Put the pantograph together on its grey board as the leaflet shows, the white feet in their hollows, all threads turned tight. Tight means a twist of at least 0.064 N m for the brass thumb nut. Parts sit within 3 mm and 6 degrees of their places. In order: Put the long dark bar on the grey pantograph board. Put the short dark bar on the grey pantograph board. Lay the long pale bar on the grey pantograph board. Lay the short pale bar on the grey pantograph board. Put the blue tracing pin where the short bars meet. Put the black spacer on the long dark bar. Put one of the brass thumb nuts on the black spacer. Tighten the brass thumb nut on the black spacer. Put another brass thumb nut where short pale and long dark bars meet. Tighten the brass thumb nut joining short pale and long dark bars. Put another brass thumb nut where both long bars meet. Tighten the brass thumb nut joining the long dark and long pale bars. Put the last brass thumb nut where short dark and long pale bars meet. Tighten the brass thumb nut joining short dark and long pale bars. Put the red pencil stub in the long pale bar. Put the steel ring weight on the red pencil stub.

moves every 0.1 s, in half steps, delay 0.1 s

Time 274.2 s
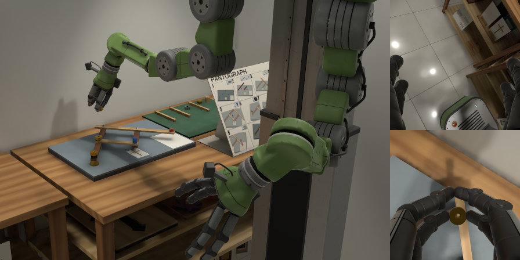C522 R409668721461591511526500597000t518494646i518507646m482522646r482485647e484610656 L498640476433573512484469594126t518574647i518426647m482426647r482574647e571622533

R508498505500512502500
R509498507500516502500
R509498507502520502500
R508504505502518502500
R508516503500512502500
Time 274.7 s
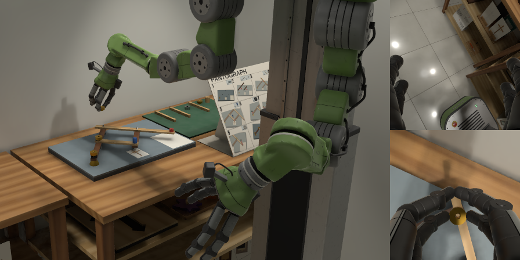C522 R411668723461591517539500592000t518494646i518507646m482522646r482485647e485611655 L498640476433573512484469594126t518574647i518426647m482426647r482574647e571622533

R506528504500506502500
R504536502
R502530500
R502518500
hold
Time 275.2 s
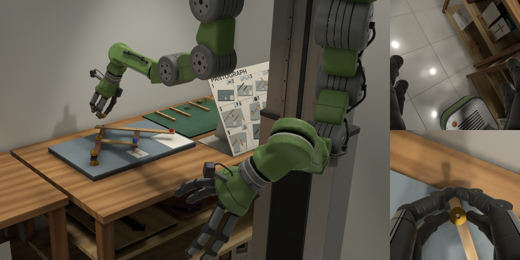C522 R411676724461590518542500591000t518494646i518507646m482522646r482485647e486614654 L498640476433573512484469594126t518574647i518426647m482426647r482574647e571622533

R504500498
hold
hold
hold
R502500500
R502506500
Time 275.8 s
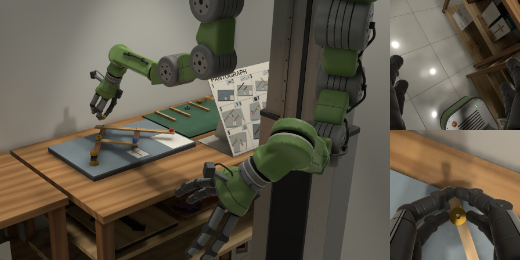C522 R411677724461590518542500591000t518494646i518507646m482522646r482485647e486614654 L498640476433573512484469594126t518574647i518426647m482426647r482574647e571622533

R502512502
R502516502
R504518500
R504516500
R502514500
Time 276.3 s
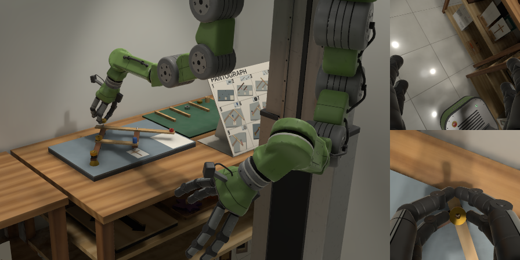C522 R411681724461590518542500591000t518494646i518507646m482522646r482485647e485615654 L498640476433573512484469594126t518574647i518426647m482426647r482574647e571622533

R502510500
R502506500
R504502500
R504500500m500494499
hold
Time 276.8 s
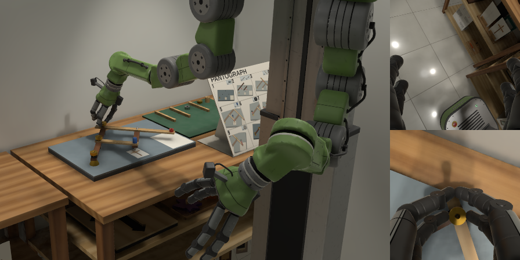C522 R411684724461590518542500591000t518494646i518507646m482522646r482485647e485615655 L498640476433573512484469594126t518574647i518426647m482426647r482574647e571622533

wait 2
Ri500497498r500505498
Rt500496500i500503500m500496499r500501499
Rt500486500i500513500m500501499r500495499
Rt500482500i500518501m500503500r500491500
Rt500485500i500516501r500491500
Rm500503500
Rt500498500m500501500r500497500
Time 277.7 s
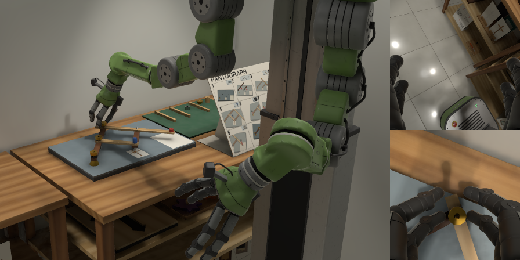C522 R412684724461590518542500591028t518477646i518521647m482524646r482478646e485616655 L498640476433573512484469594126t518574647i518426647m482426647r482574647e571622533

hold
hold
hold
R502488500
R502478500
R502472500500500498500
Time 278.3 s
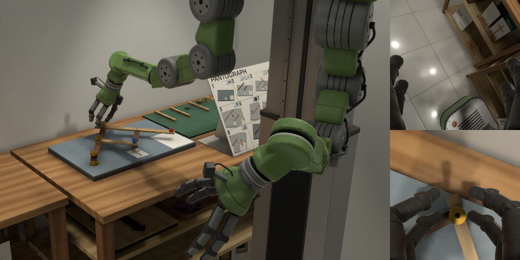C522 R411682724461590518542500591034t518475646i518525647m482525646r482475646e485615655 L498640476433573512484469594126t518574647i518426647m482426647r482574647e571622533

R504472500500498496500
R504478500499488486500
R506486500500474476500
R506492500502456468500
R508498499500440464500
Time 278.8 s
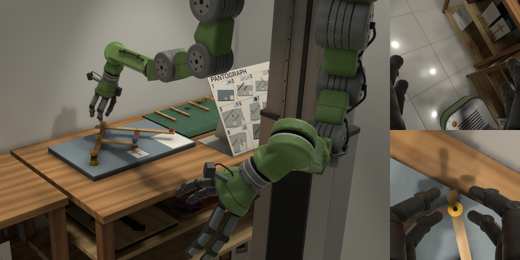C522 R413678724472595514528495596034t518475646i518525647m482525646r482475646e482611657 L498640476433573512484469594126t518574647i518426647m482426647r482574647e571622533

R508498501499426462500
R508498499498414464500
R508496499496406472500
R506496500497406480500
R504498500499406490500
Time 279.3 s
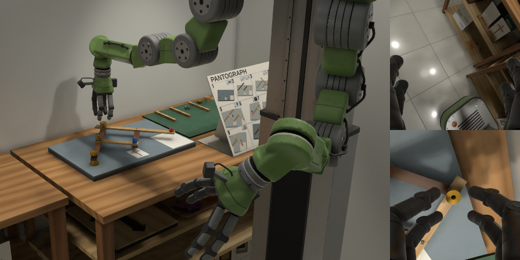C522 R415678723497600501451498587034t518475646i518525647m482525646r482475646e470601667 L497640476433573512484469594126t518574647i518426647m482426647r482574647e571622533

R504498498500406496500
R504498498500406500500
R502496500500404500500
R502500500500406500500
R500498502500406500500e500516500 Le500498500
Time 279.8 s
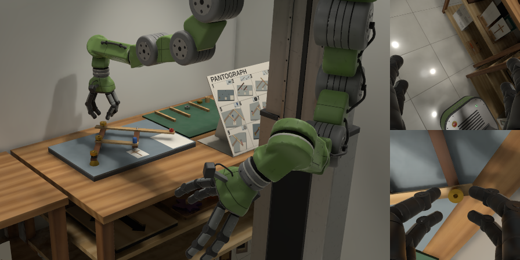C522 R415678723500600500401500516034t518475646i518525647m482525646r482475646e468602669 L498640476433573512484469594126t518574647i518426647m482426647r482574647e571622533

R504500500500406500500
R502498500500406500500
R502498500500404500500
R502496498500406500500
R504498498500406500500
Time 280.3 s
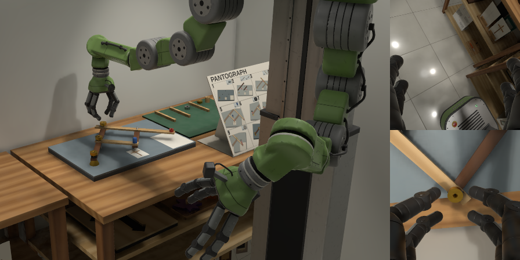C522 R415678723500600500426500432034t518475646i518525647m482525646r482475646e468605669 L498640476433573512484469594126t518574647i518426647m482426647r482574647e571621533

R504500500500406500500
R502502500500404500500
R502506500500406500500
R502512500500406500500
R502516500500408500500
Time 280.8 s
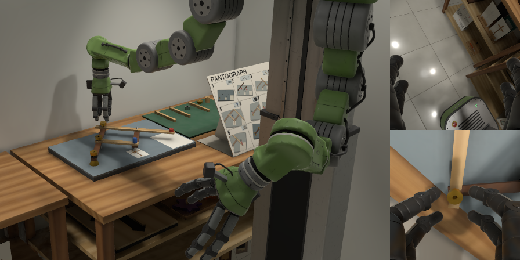C522 R415679723500600500507500400034t518475646i518525647m482525646r482475646e468607668 L498640476433573512484469594126t518574647i518426647m482426647r482574647e571621533

R502518500500420502500
R502518500500438502500t500502500i500496499m500498500r500502500
R502514500500460500500t500504500i500494499m500495500r500505500
R504510500500478500500t500504500
Rt500504500i500496500m500496500r500505500
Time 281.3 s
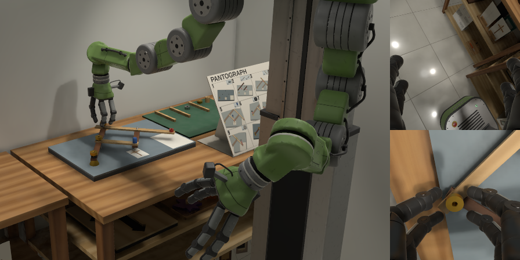C522 R415684723500600500561499421028t518478646i518522646m482522646r482477646e468609669 L498640476433573512484469594126t518574647i518426647m482426647r482574647e571621533

Ri500496499m500496499r500504499
Rt500507498i500489497m500489497r500511497
Rt500501500i500498500m500498500r500502500
Rt500506498i500492498m500492498r500508498
R502500500t500497501i500506502m500505502r500495502
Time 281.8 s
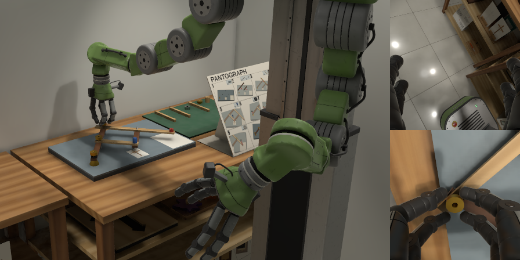C522 R415684723500600500563500422015t518483645i518514645m482515645r482485645e468609669 L498640476433573512484469594126t518574647i518426647m482426647r482574647e571621533

R502502498t500500501i500501501m500500501r500500501
Rt500501502i500499502m500499502r500501502
Rt500503501i500497501
Rt500505500i500496500m500495500r500504500
R502498500t500506500i500495500m500494500r500505500
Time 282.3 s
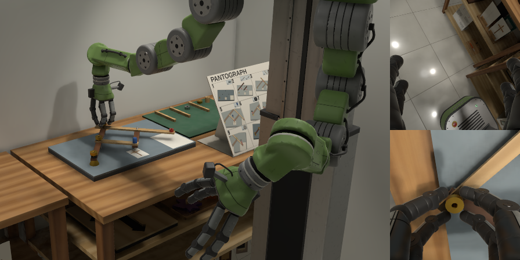C522 R415685723500600500563500422012t518485647i518513647m482513647r482487647e468609669 L498640476433573512484469594126t518574647i518426647m482426647r482574647e571621533

Ri500495500m500494500r500505500
Rt500505500i500495500m500495500r500505500
Rt500505500i500495500m500495500r500506500
R502498500500502500500i500498500m500499500r500503500
R502498500500522500500t500509495i500486493m500486493r500514493
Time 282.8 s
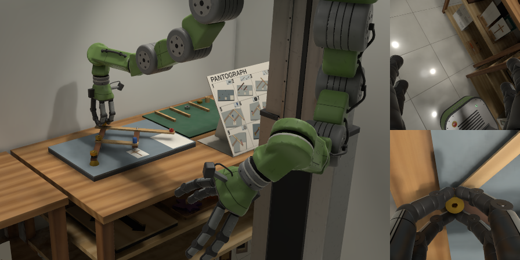C522 R415685723500600500562500422000t518493647i518507647m482507647r482493647e468609669 L498640476433573512484469594126t518574647i518426647m482426647r482574647e571621533

R502498500500548500500t500516492i500477488m500476487r500523487
R502498500500576500500t500514493i500479489m500478489r500520489
R502498500500598500500t500515492i500477488m500476487r500523488
R502496500502608500500t500517490i500474485m500473484r500526485
R504496500500608500500t500520489i500471482m500470481r500529482
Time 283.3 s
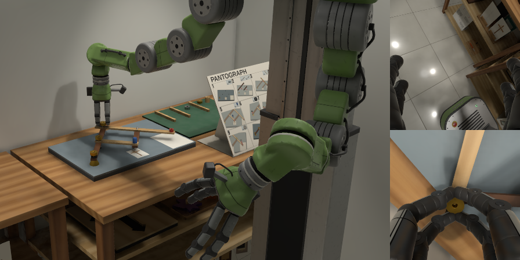C522 R415685723500600500502500400000t519495646i518505646m482505646r482495646e467608669 L498640476433573512484469594126t518574647i518426647m482426647r482574647e571621533

R504496500500608502500t500522487i500468479m500467478r500532479
R502498500500610502500t500524485i500466476m500464475r500535476
R502498500500608500500
R502496500500608500500r500534476e496494502
R502498500500610500500
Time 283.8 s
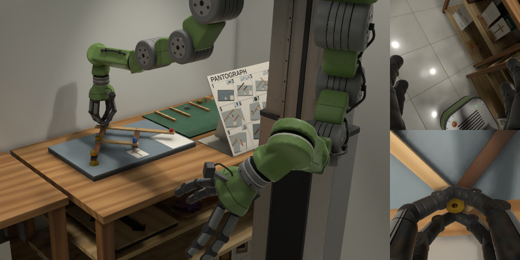C522 R415685723500600500416500446000t519495646i518505646m482505646r482495646e467605669 L498640476433573512484469594126t518574647i518426647m482426647r482574647e571621533

R502498500500610500500
R502496500500610500500
R504496500500608502500
R504498500500610502500e500496500 Le500498500
R504498500500610500500
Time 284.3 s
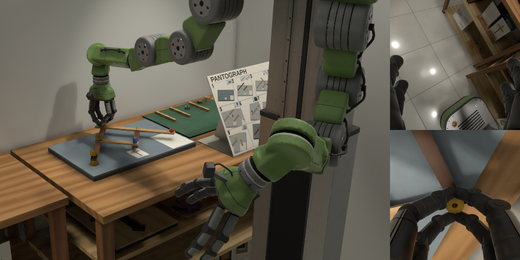C522 R415685723500600500411500545000t519495646i518505646m482505646r482495646e467603670 L498640476433573512484469594126t518574647i518426647m482426647r482574647e571622533

R502498500500610500500
R502498500500608500500
R502496500500608502500e498492502
R502496498500608502500e502506498 Le500496500
R502496498500610500500
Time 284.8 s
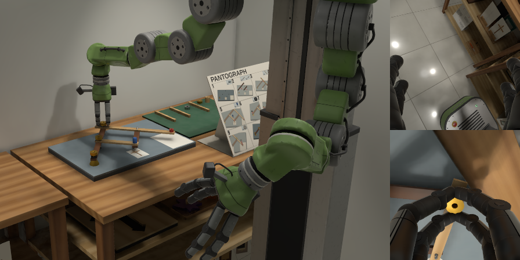C522 R415685723500600500494500600000t519495646i518505646m482505646r482495646e466600670 L498640476433573512484469594126t518574647i518426647m482426647r482574647e571621533

R504498500500610500500e498498502 Le500498500
R502498500500608500500
R502498500500604500500
R502496500500586500500
R504496500500562500500t500523486i500467477m500465476r500534477
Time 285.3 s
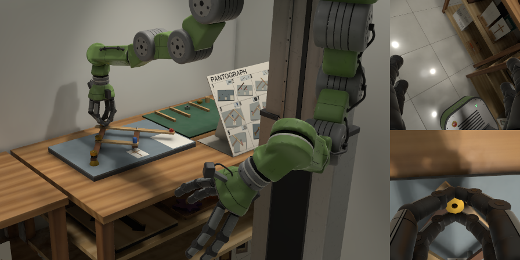C522 R415685723500600500581500559000t519495646i518505646m482505646r482495646e466599671 L498640476433573512484469594126t518574647i518426647m482426647r482574647e571621533

R504496500500534500500t500515491i500476485m500475484r500524485
Rt500500498i500495496m500495496r500505496
R502498500t499489501i500510500m500510500r500490500
Rt499489501i500512501m500512501r500488501e506522494
Rr500490501
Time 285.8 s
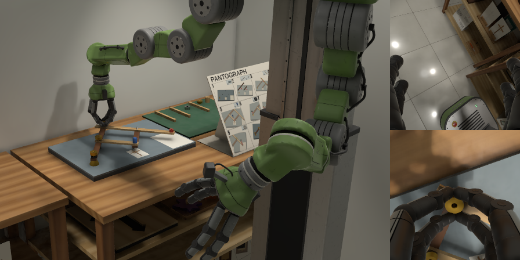C522 R415685723500600500591500540002t519489646i518508645m482508646r482492645e466597671 L498640476433573512484469594126t518574647i518426647m482426647r482574647e571621533

Ri500507501m500506501r500494501
Re504510496
R504498498500498500500i500501500
R504498498500484500500
R502496500500466502500
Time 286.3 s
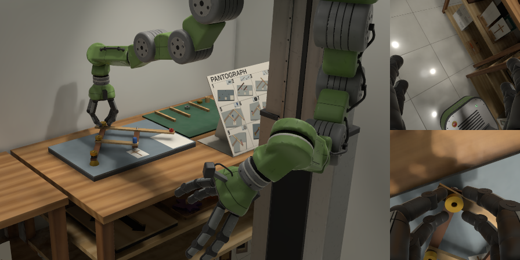C522 R415685723501600500590500543018t518483647i518517646m482517647r482483647e466600670 L498640476433573512484469594126t518574647i518426647m482426647r482574647e571621533

R502496500500438502500
R502498500500412500500
R502498500500400500500
R502498500500398500500
R504498500500398500500
